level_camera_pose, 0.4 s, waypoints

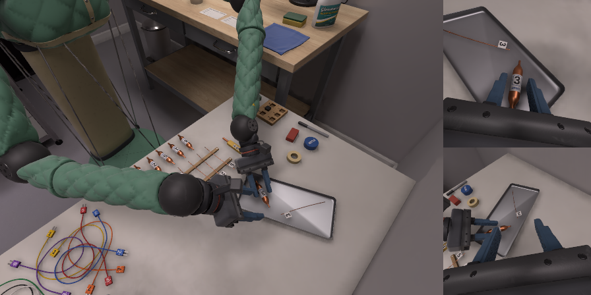R 68 566 275, 76 62 20, 25 0 -97, 60. L 116 692 381, 27 63 -73, -94 1 -34, 36. Camera 717, -2 78 63, 100 2 0
R517642319576562520525500403060 L529673345527563427406501466036

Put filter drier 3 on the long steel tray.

R517641319576562519525499403060 L526657352526563427406500466076
